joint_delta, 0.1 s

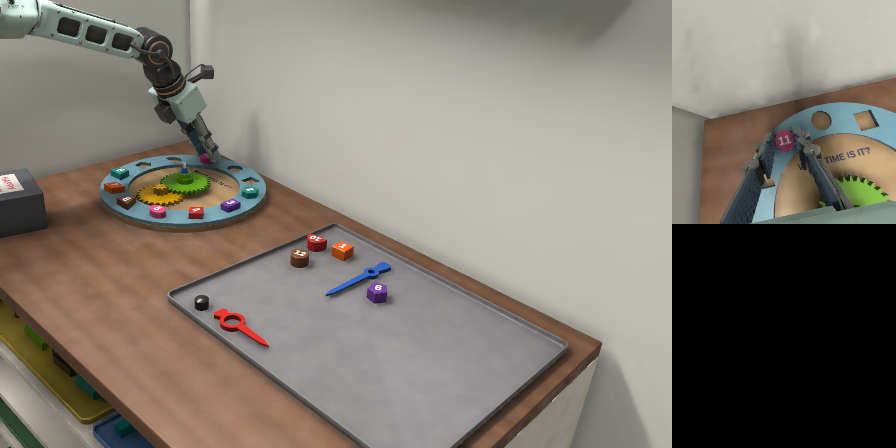R joints -23 77 -43 44 48 41 -6, 842 93 47, 49 -2 -87, -5 -100 0, 30. Torso joints 320. Base. Camera -152 -973 639, 72 51 -46, 61 -79 8

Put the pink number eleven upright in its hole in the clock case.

R500500500500500499500510 B500500500
